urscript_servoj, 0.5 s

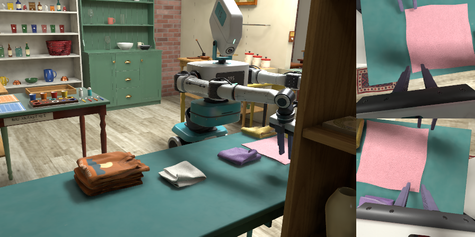R joints 94 9 -92 28 -71 90 -70, 633 -117 823, -6 28 -96, 100 0 -6, 36. L joints 92 5 -83 22 -79 92 -72, 638 106 824, -5 -27 -96, -100 0 6, 36. Torso joints 214. Base. Camera 1424 -1207 1350, -79 54 -29, 56 83 2
servoj([1.6351, 0.1509, -1.6096, 0.4867, -1.2313, 1.5784, -1.2192]) # right
rq_move(183) # right
servoj([1.6054, 0.0815, -1.4570, 0.3826, -1.3839, 1.6132, -1.2491]) # left
rq_move(183) # left
set_torso([0.214])
set_base([0.000, 0.000, 0.0000])

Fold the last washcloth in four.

servoj([1.6076, 0.1595, -1.6134, 0.5052, -1.2383, 1.5472, -1.2175]) # right
servoj([1.5744, 0.0953, -1.4614, 0.4129, -1.3893, 1.5806, -1.2418]) # left
